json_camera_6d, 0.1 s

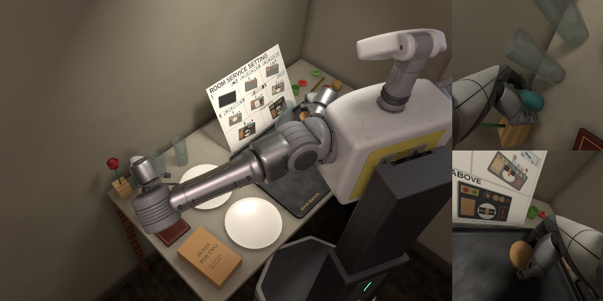R 367 -165 1743, 0 61 79, -7 -79 61, 47, tips 11 6 134, 17 90 136, 7 48 72, -11 45 63. L -336 107 1511, -26 62 74, 24 79 -57, 50, tips 13 -18 134, 25 -84 135, 7 -84 135, -11 -84 131. Base. Camera 1282, 0 -63 -78
{"right": {"position": [0.367, -0.165, 1.743], "rotation": [-0.997, 0.055, -0.045, -0.071, -0.788, 0.612], "gripper": 0.047, "thumb": [0.011, 0.006, 0.134], "index": [0.017, 0.090, 0.136], "middle": [0.007, 0.048, 0.072], "ring": [-0.011, 0.045, 0.063]}, "left": {"position": [-0.336, 0.107, 1.511], "rotation": [0.936, -0.024, 0.352, 0.236, 0.785, -0.572], "gripper": 0.050, "thumb": [0.013, -0.018, 0.134], "index": [0.025, -0.084, 0.135], "middle": [0.007, -0.084, 0.135], "ring": [-0.011, -0.084, 0.131]}, "base": [0.000, 0.000, 0.000]}

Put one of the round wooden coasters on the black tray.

{"right": {"position": [0.384, -0.170, 1.731], "rotation": [-0.997, 0.063, -0.049, -0.080, -0.786, 0.612], "gripper": 0.053, "thumb": [0.010, 0.001, 0.134], "index": [0.017, 0.096, 0.136], "middle": [0.007, 0.048, 0.075], "ring": [-0.011, 0.044, 0.066]}, "left": {"position": [-0.337, 0.106, 1.511], "rotation": [0.935, -0.024, 0.353, 0.236, 0.786, -0.572], "gripper": 0.043, "thumb": [0.014, -0.021, 0.134], "index": [0.025, -0.079, 0.135], "middle": [0.007, -0.079, 0.135], "ring": [-0.011, -0.079, 0.131]}, "base": [0.000, 0.000, 0.000]}
